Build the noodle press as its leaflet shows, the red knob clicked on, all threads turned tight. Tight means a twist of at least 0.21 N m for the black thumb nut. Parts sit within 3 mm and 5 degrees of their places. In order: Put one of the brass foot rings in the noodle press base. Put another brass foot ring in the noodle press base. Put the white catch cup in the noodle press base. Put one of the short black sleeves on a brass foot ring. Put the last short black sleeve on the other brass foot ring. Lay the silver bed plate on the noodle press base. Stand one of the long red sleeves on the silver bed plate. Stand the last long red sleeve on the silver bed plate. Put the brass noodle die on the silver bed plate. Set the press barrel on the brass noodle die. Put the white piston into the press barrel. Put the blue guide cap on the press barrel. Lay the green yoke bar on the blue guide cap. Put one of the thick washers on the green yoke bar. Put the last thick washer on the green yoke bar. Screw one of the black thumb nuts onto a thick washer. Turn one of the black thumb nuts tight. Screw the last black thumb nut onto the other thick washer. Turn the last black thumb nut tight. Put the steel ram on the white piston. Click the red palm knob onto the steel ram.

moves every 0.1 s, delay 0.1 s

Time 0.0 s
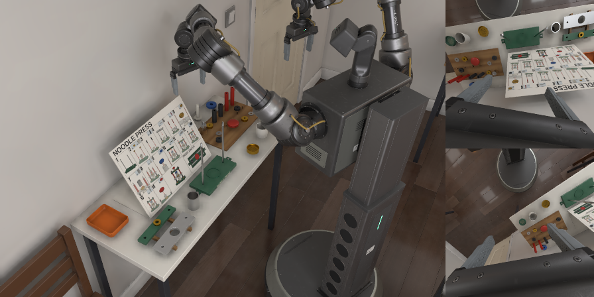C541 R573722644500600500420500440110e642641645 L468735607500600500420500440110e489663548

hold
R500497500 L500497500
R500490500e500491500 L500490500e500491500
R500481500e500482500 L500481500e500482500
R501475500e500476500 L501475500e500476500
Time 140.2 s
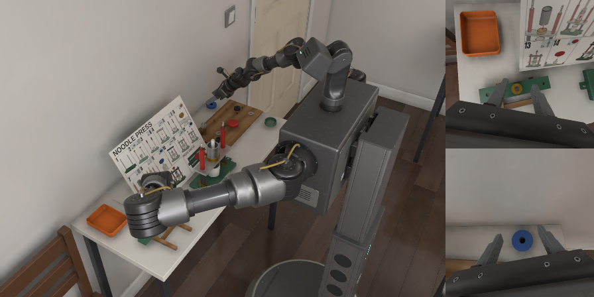C541 R485818708434570526536500593072e578734667 L436810521471588538580500560048e449718440

R500519500
R500514500
R500507499
R501503500
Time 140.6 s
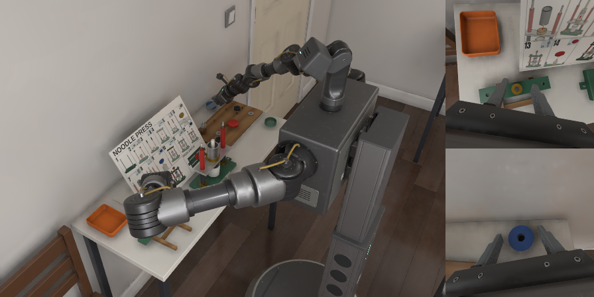C541 R484826708433570526536500593072e575740664 L436810521471588538580500560048e449718440

hold
R500500500500500501466
hold
hold
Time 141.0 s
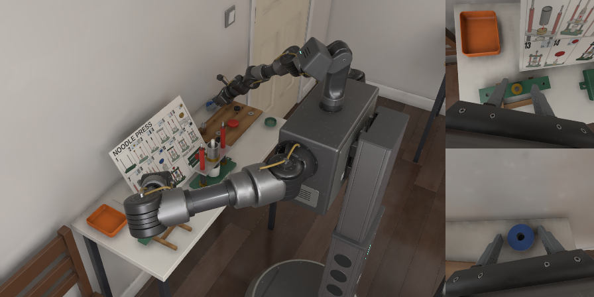C541 R485827708433570526536500593072e575741664 L436810521471588538580500560048e449718440

R500499500
hold
hold
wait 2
R500491500
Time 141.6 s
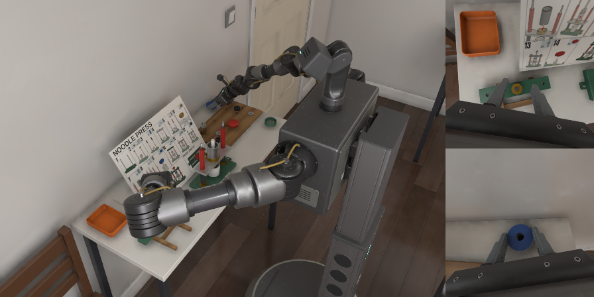C541 R485827708433569526536500593049e576741664 L436810521471588538580500560048e449718440

R500483498
R500478489
R500478478
R499473465e512473510
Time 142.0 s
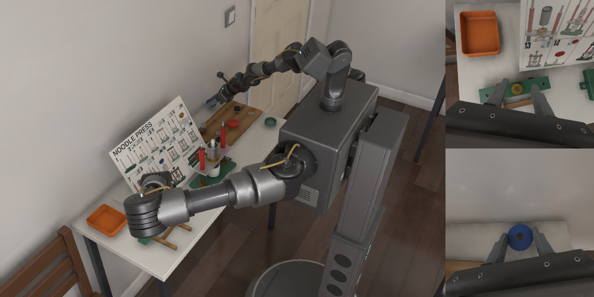C541 R485822706433569526536500593049e578736666 L436810521471588538580500560048e449718440

R498469457e511469508
R498466451e511472507
R499464450e509473505
R500465450
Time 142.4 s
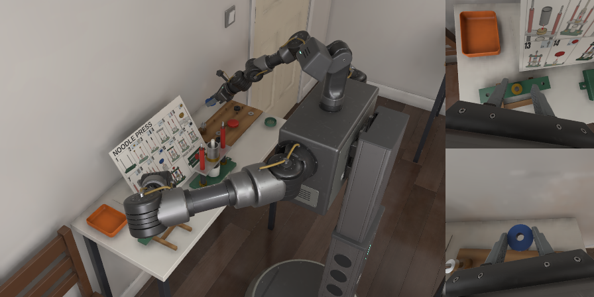C541 R484808688433569526536500593049e584723670 L436810521471588538580500560048e449718440

R499464451
R500466450
R499465450
R500466449
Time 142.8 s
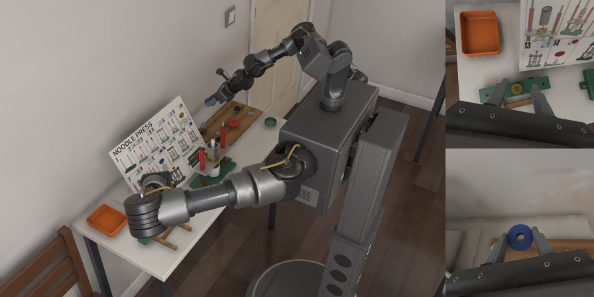C541 R484794669433569526536500593049e584714670 L436810521471588538580500560048e449718440

R501466449e480474493
R502467447e474471489
R502467447e469469485
R502470447e464468480
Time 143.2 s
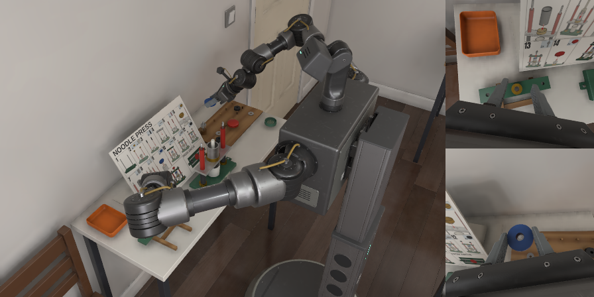C541 R485782651432569526536500593049e578707668 L436810521471588538580500560048e449718440

R503471446e459465474
R504474444e454461466
R505476444
R506480443500501499500
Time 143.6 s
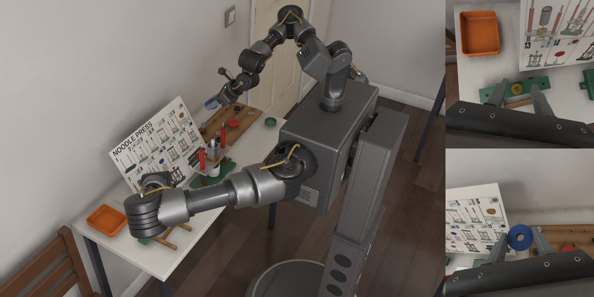C541 R486771630432569526535500594049e564693659 L436810521471588538580500560048e449718440

R508484441e448459438
R510491439e448455422
R511499439e452455408
R511509442e456468401
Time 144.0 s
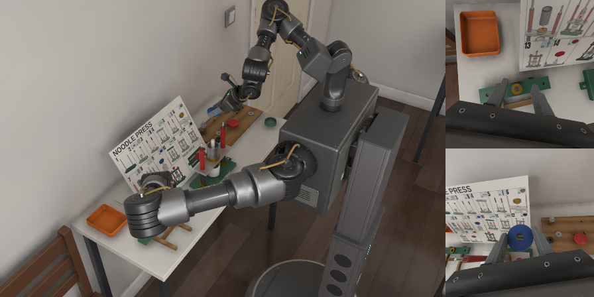C541 R489764608432569526536500593049e545677636 L436810521471588538580500560048e449718440

R512517448e462489407
R510522461e470506429
R507522475e478515452
R504518488e486514474
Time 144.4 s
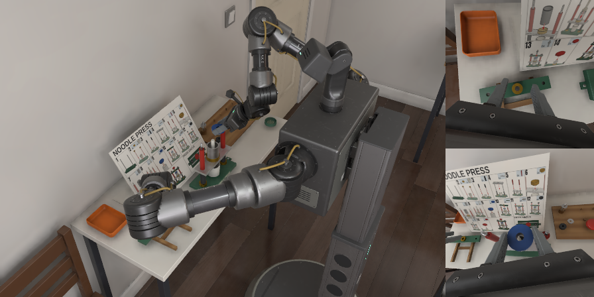C541 R493770587433569526536500593049e529671601 L436810520471588538580500560048e449718440

R502513495e491511486
R501506498
R500502499
hold
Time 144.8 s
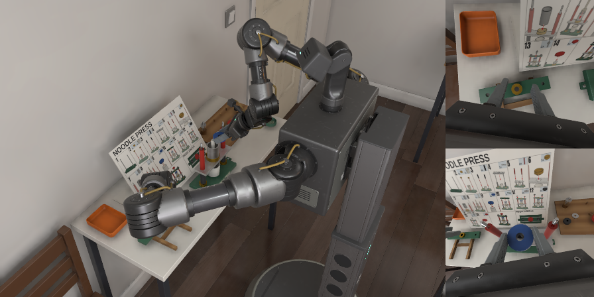C541 R494775584433569526536500593049e525675594 L436810521471588538580500560048e449718440

hold
hold
hold
hold
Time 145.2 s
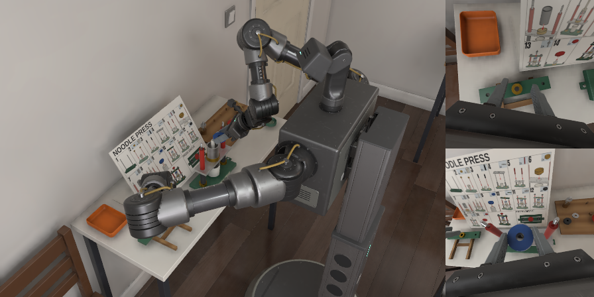C541 R494775584433569526536500593049e525675594 L436810521471588538580500560048e449718440

R494501503
R487503506
R485503507
R486502506
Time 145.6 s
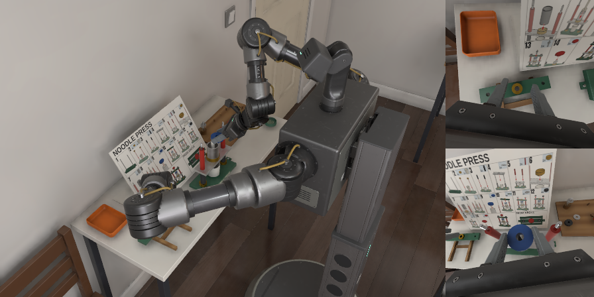C541 R491776585433569526536500593049e525676597 L436810521471588538580500560048e449718440

R490502504
R494501502
R497502501
R499504500
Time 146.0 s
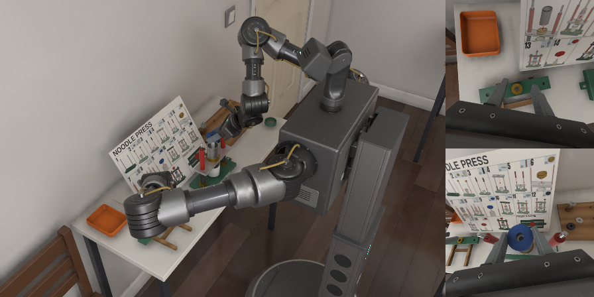C541 R487777586433569526536500593049e526678603 L436810521471588538580500560048e449718440

R500505500
R501505500
R501505500
R501504500
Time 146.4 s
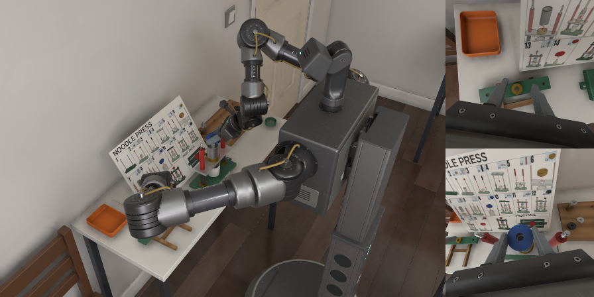C541 R487779586433570526536500593049e525680603 L436810521471588538580500560048e449718440

R500503500
hold
hold
hold
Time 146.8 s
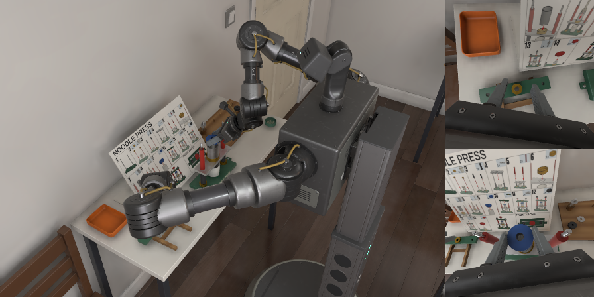C541 R487780586433569526536500593049e524681602 L436810521471588538580500560048e449718440

R500502501499500497500
R500505501497500494500
R500506501496500493500
R500506500497500493500
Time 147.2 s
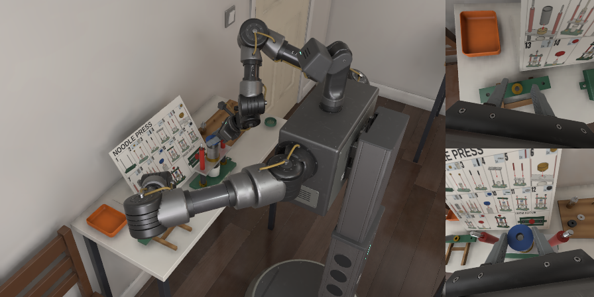C541 R487781587437573525536500593049e525682606 L436810521471588538580500560048e449718440

R500504500498500495500
R500502499498500496500
R500503499
R500505500
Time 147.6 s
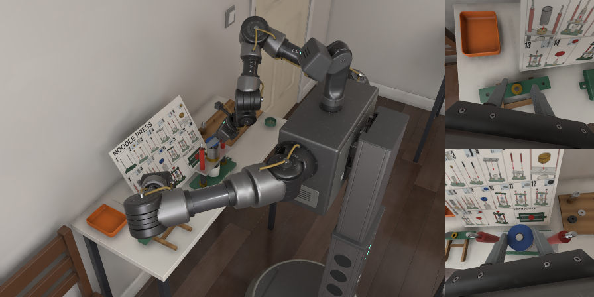C541 R487783586442578522536500593049e527683612 L436810521471588538580500560048e449718440

R499507501500500501500
R499507502501500503500
R500506501503500507500
R502505500505500511500
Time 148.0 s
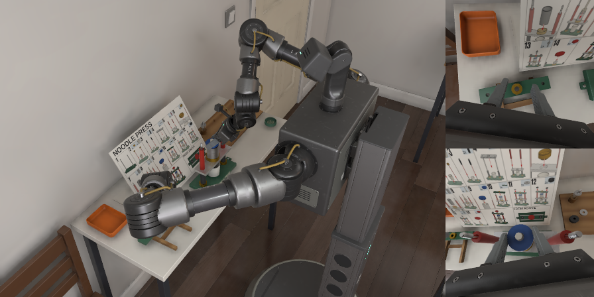C541 R487785587440577523537501593049e526685612 L436810521471588538580500560048e449718440

R502504498504500509500
R502503498
R501503499500500500500
hold
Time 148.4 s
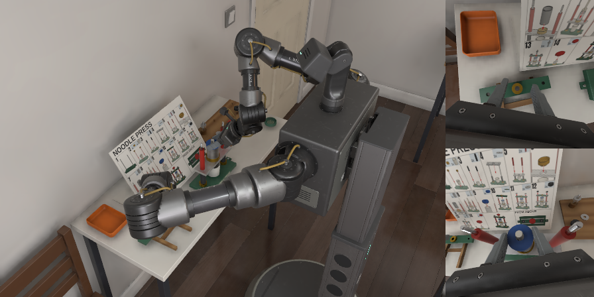C541 R487786586433569526536500593049e522688602 L436810520471588538580500560048e449718440

hold
hold
R500500500500500500500
hold
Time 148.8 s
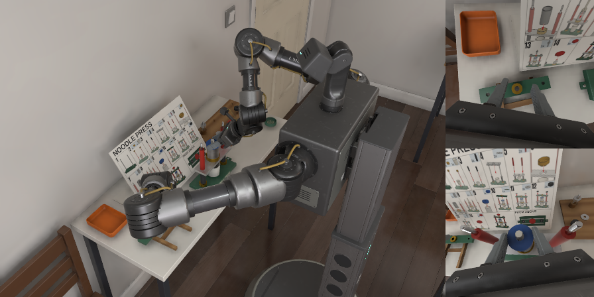C541 R487786586432569526536500593049e522688602 L436810521471588538580500560048e449718440

hold
hold
R500500500500500500515 L501508500
L501516499
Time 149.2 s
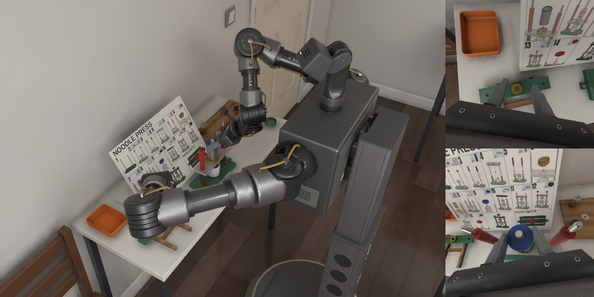C541 R487786586432569526536500593052e522688602 L436811521471588538580500560048e449719440

L501522499
L500522500
R505497499 L500519500
R509494498 L500514500501500500466
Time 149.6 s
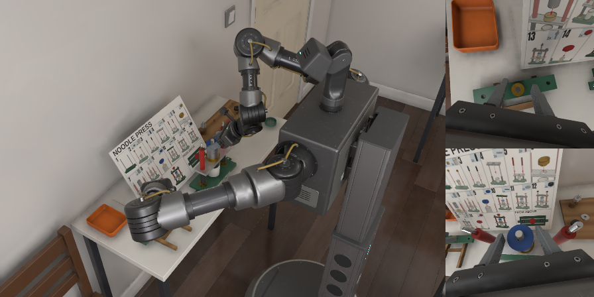C541 R487786586432569526536500593064e522688602 L436819521472588538580500560048e448723441

R511491497500500499500 L501507500
R509491497
R506494498 L501500500
hold
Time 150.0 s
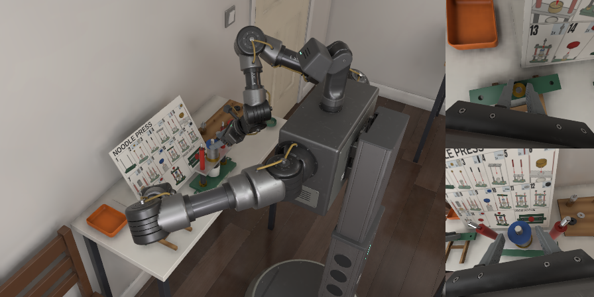C541 R491782585433569526536500593064e522685599 L436821521471588539580500560026e449726441

hold
hold
hold
R499490502499500499500 L500490500
R497479505499500498500 L501478502
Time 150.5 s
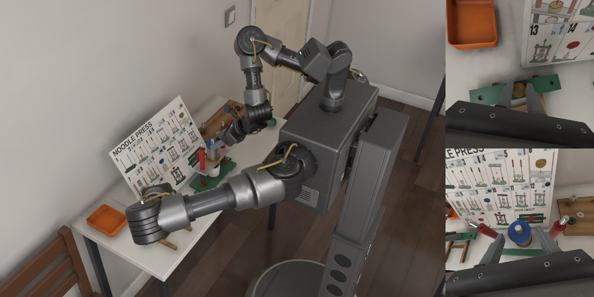C541 R491782585433570526536500593064e522684598 L437821520471588539580500560026e449726441

R493471513498500496500 L505464511e496475507
R490471521498500495476 L510457520e494470518
R486479533497500493500 L514454530e492469529
R485491542496500492500 L516454536
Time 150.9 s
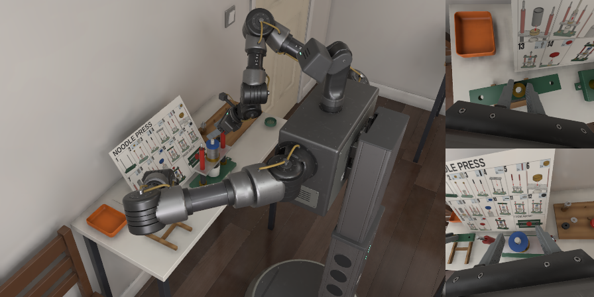C541 R488772591437574525536500593064e530676612 L439808525471588539580499560026e448718443

R489506548495500490500 L516456539499501500500
R494517549495499489500 L516457540
R500526547495499488500e526524545 L518457539
R504532546495500487500e521524535 L520458539500501501500
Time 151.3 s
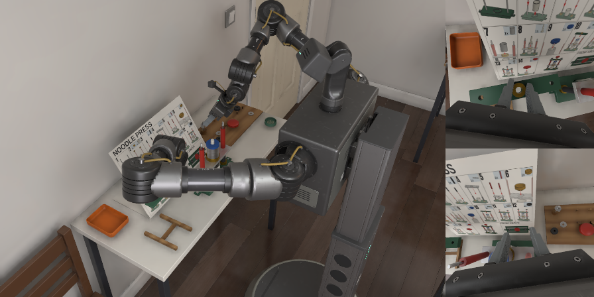C541 R484775609449583520536500593040e544680637 L445791540472588538580500560026e445706458

R508535544495500486500 L522459539
R511538542494500485500 L524461540500501500500
R512539540494500485500 L527464539e513466545
R513540539494500484500e506530515 L531466539500501500500e516468545
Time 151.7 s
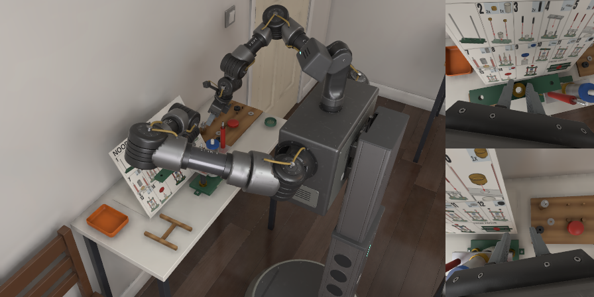C541 R487789626466593513536500593040e551690649 L454775556472588539581500559026e447692476

R514539538494499484500e503534512 L536470537e520470547
R514539538494500484500 L540474536501501500500e523473547
R513538537494500486500 L544480534e525477547
R510535534495500487500e491529497 L546486532500501500500e527482548
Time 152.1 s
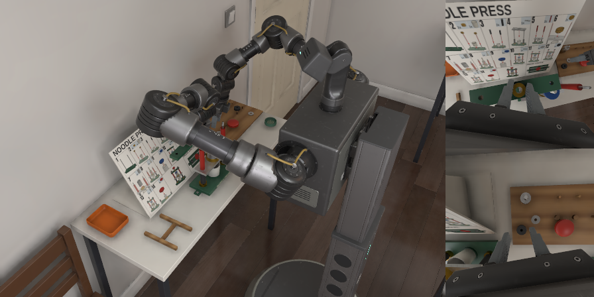C541 R492805642487599505536500593040e552702653 L468764570472588539582500558026e455680495

R508528527497500490500e492529497 L548493528e529487548
R505521519498500493500 L547498525500501500500e529490545
R503511510 L540502518e524495536
L530504512e518499526
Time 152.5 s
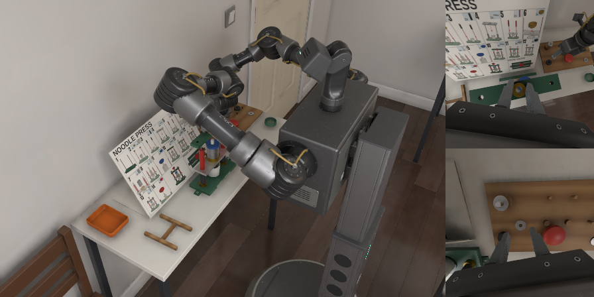C541 R495816652500600499536501593040e548714652 L488762582473588539582500557026e468674517

L518504506e511501516
L510503503e506501509
L504501501e502500504
L502501500e501500501
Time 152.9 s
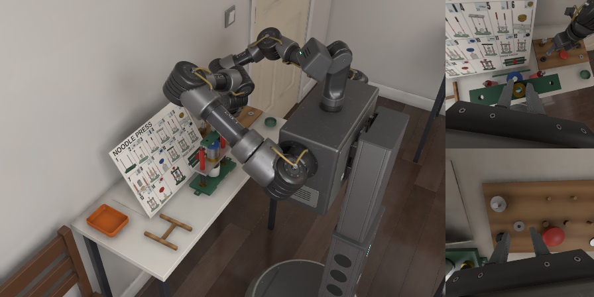C541 R495816652500600500536500593040e548714652 L493763584473588540582500557026e472675522

Le500500500
hold
hold
R500500500
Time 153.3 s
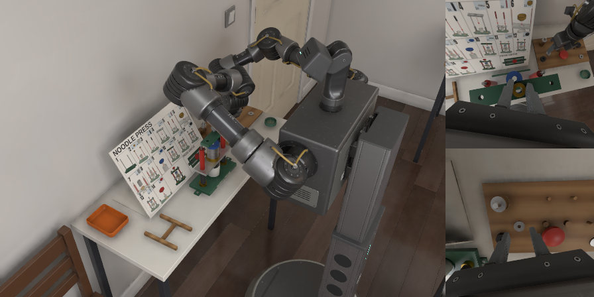C541 R495816652500600500536500593040e548714652 L494764584473588540582500557026e472675522

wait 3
L494500503
L489501507
L486502508
L488502507
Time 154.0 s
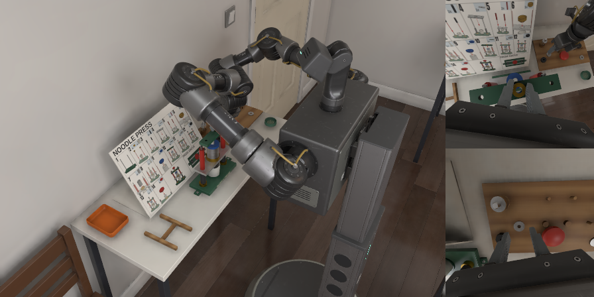C541 R495816652500600500536500593040e548714652 L492764585473588540582500557026e471676521

L491501505
L495500503
L498502501
L499505500
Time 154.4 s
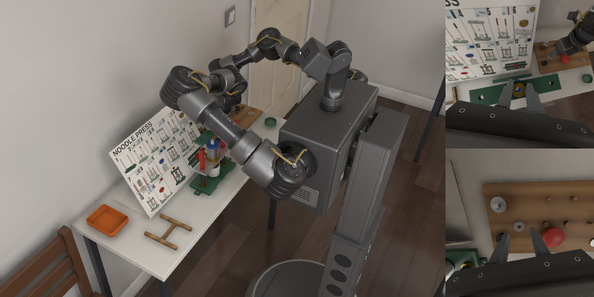C541 R495816652500600500536500593040e548714652 L488765588473588540582500557026e469678521

L500506499
L500506499
hold
L501501500
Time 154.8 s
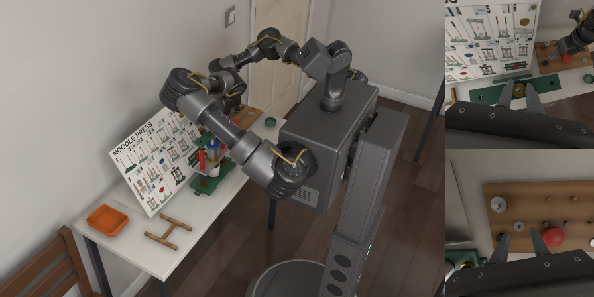C541 R495816652500600500536500593040e548714652 L487767588473588540582500557026e468680521

hold
hold
hold
L500503499
L500507499
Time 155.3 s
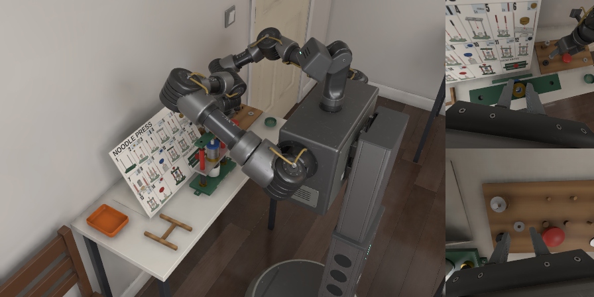C541 R495816652500600500536500593040e548714652 L487768588473588540582500557026e468680522

L500509500
L501510500
L501509500
L501511499500500500514
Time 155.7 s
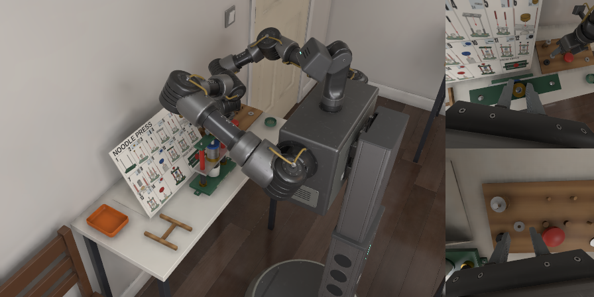C541 R495816652500600500536500593040e548714652 L487771588473588540582500557026e468682522

hold
L500512499
hold
hold
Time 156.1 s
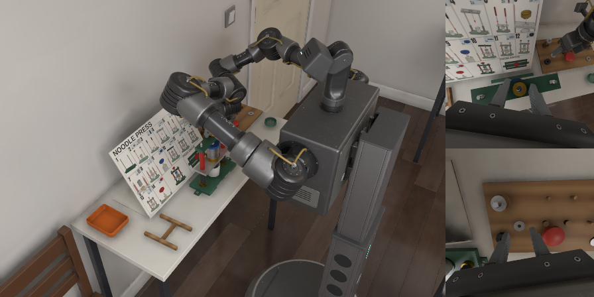C541 R495816652500600500536500593040e548714652 L488774587472587540582500557040e467684523

L501500500
hold
hold
hold
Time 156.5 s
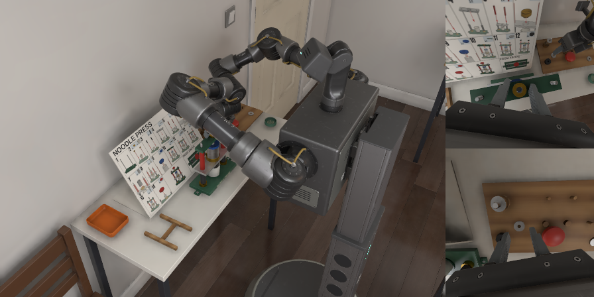C541 R495815652500600500536500593040e548714652 L487774588473587540582500557040e467685523

R501508498 L502493497
R502516497 L504488494e502487495
R502522497 L503489495e503488496
R501522499
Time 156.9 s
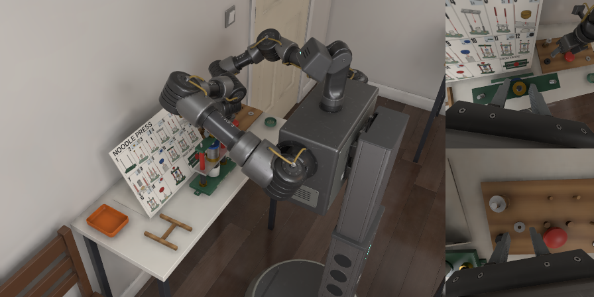C541 R495818651500600500536500593040e548716651 L488772587473587540582500557040e468682523

R500519500
R500515500
R500508500
hold
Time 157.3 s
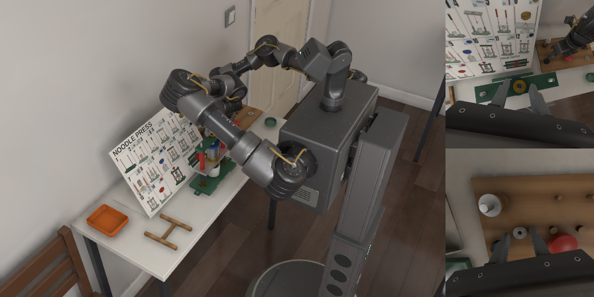C541 R496826651500600500536500593040e547721650 L488770586473588540582500557040e468681522

hold
R501501499500500500474
hold
hold
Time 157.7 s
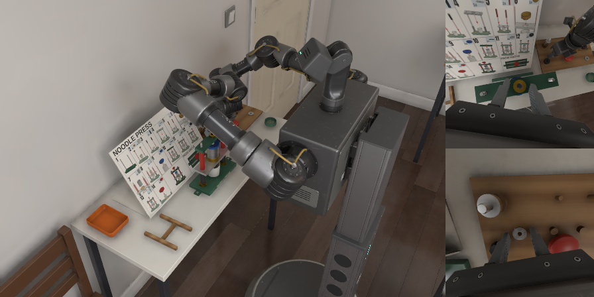C541 R496826651500600500536500593040e547722650 L488770586473588540582500557040e468681522

hold
hold
hold
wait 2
R500490500 L494495493
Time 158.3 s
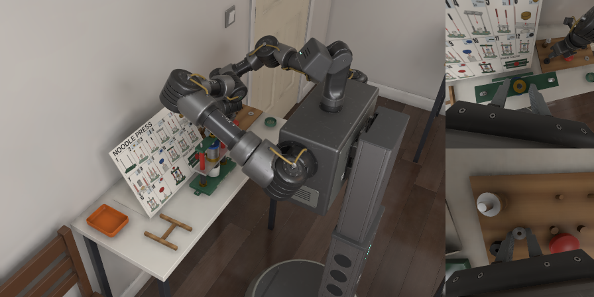C541 R496826651500600500536500593025e547722650 L488770586473588540582500557040e468681522

R500477499 L487490484500500500540
R501460492500499500500 L478486472500500500540
R502450482500498500500 L472486462500500500540
R504446474 L468490456500500500540
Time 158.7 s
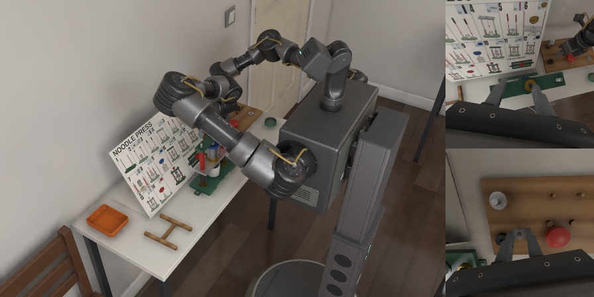C541 R496814648499600500535500594025e550712653 L481766577473587540582500557067e462678510

R505446470500498499500 L467495454500500500540e476499443
R506447468500497499500 L468501453500500500530e479503442
R506448467499497499500 L470504453
R507448465499497499500 L472506451
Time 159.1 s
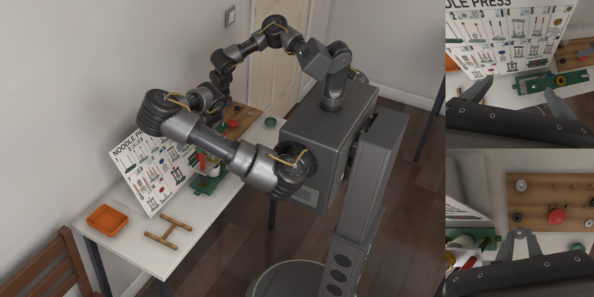C541 R498795638499600501532500595025e552701653 L470765561473587540582500557110e455678493

R506449463500497499500e502462489 L474506451
R506451460 L474506451
R507456457500498500500 L475505454
R507466451e494471481 L480504463
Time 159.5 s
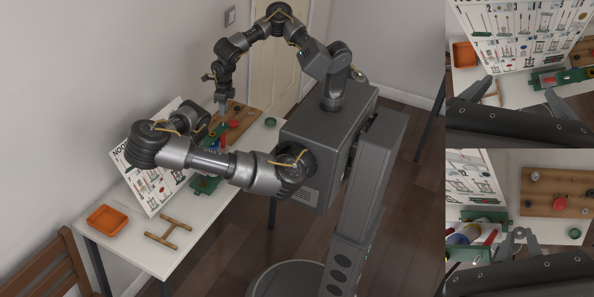C541 R500776623499600501529499596025e553687649 L459767542473587540582500557110e450684468

R507477449499498499500e490472476 L486503474
R507489456e488482478 L493502487
R505497467e489493485
R503502479
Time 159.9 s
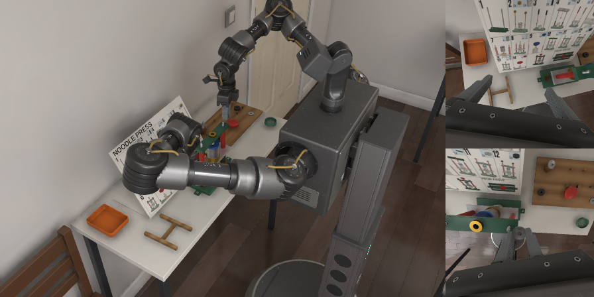C541 R503768605500600501527499596025e550677641 L454769532473587540582500557110e450689452

R502504488
hold
hold
R500499499
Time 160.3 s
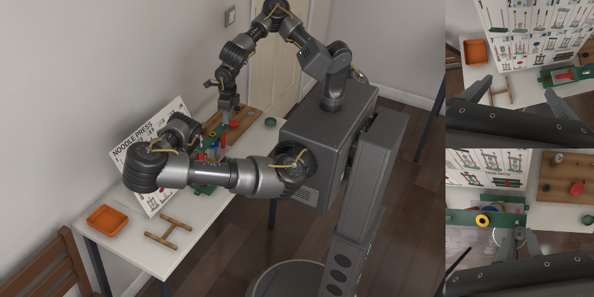C541 R504769601500600500527500596025e547677639 L454769533473587540582500557110e450689452

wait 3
R500500500
hold
hold
R495501501
